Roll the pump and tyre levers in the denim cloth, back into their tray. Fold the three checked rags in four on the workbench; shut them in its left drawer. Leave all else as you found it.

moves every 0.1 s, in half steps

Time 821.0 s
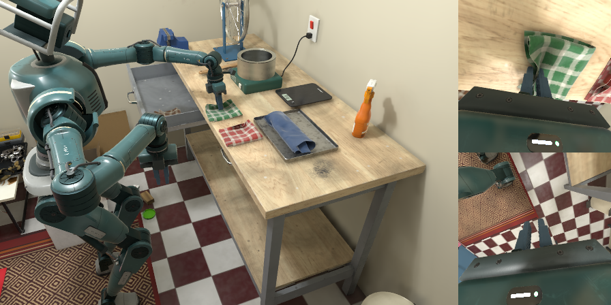C538 R444688451500600500598500518016e416630381 L487693577511599494534491406008e408638600

L500506500501500501505
L500508500501500501505
hold
hold
L500506500
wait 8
L500504500
L500498500
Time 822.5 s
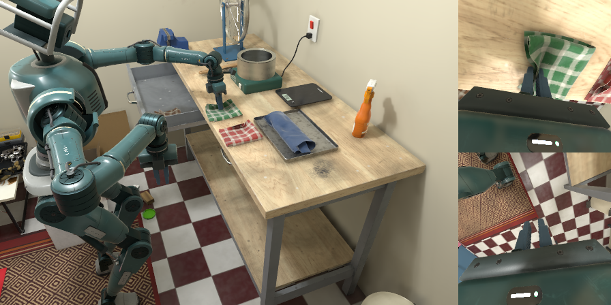C538 R444688451500600500598500518016e416630381 L487693577511599495534491406007e408638599

L500488497503500500500
L499480496
L499474496503500500505
L502470496
L500468494501500501500
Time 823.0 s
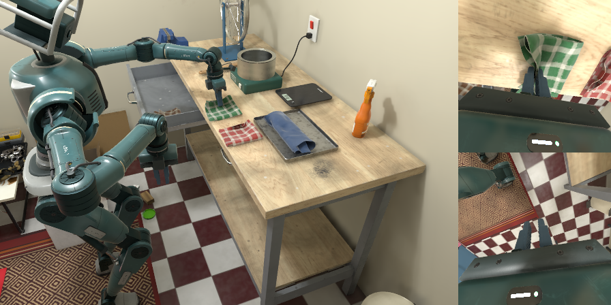C538 R444688451500600500598500518016e416630381 L487687576511599497534493406005e409635599

L500468494
L499466496503500500500
L497466494503500500500
L497468494501500501500
L497472494501500501500
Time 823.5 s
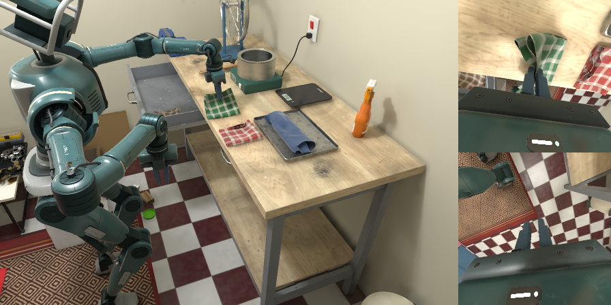C538 R444688451500600500598500518016e416630381 L487678575510599499534495406005e409630598

L497480497
L497488497501500501500
L499494499
L500498500
hold
hold
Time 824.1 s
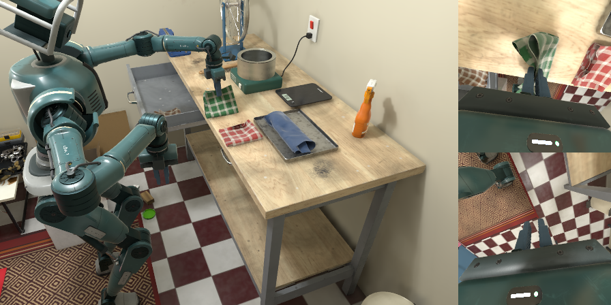C538 R444688451500600500598500518016e416630381 L486675574509600500534496406005e410628598

hold
hold
L499496501
L497488503
L491478505503500500500
L489470508504500502500
